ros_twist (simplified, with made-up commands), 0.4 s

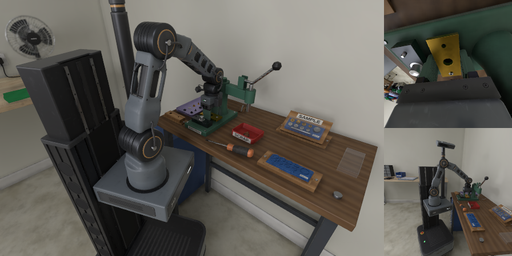R 209 366 886, 0 0 -100, 42 91 0, 48. Base. Camera 400 -472 1345, -27 80 -53, 95 32 -1

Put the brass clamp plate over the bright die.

twist: {linear: {x: -0.028, y: -0.059, z: 0.087}, angular: {x: 0.00, y: 0.00, z: 0.00}}
gripper: {position: 0.038}
cmd_vel: {linear: {x: 0.000, y: 0.000}, angular: {z: 0.000}}
